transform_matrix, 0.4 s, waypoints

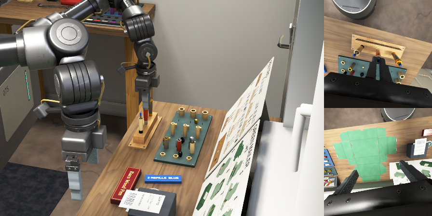R 458 -425 383, 0 0 -100, 0 100 0, 110. L 449 337 120, 1 0 -100, 11 99 0, 9. Base. Camera 726 -1231 1022, -12 86 -50, 99 14 1
right matrix: -1.000 0.001 0.002 0.458 0.001 1.000 -0.002 -0.425 -0.002 -0.002 -1.000 0.383; gripper: 0.110
left matrix: -0.993 0.114 0.005 0.449 0.114 0.993 0.000 0.337 -0.005 0.001 -1.000 0.120; gripper: 0.009
base: 0.000 0.000 0.000

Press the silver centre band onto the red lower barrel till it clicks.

right matrix: -1.000 0.001 0.002 0.458 0.001 1.000 -0.003 -0.425 -0.002 -0.003 -1.000 0.383
left matrix: -0.994 0.112 0.002 0.449 0.112 0.994 -0.001 0.336 -0.002 -0.001 -1.000 0.116; gripper: 0.000
base: 0.000 0.000 0.001
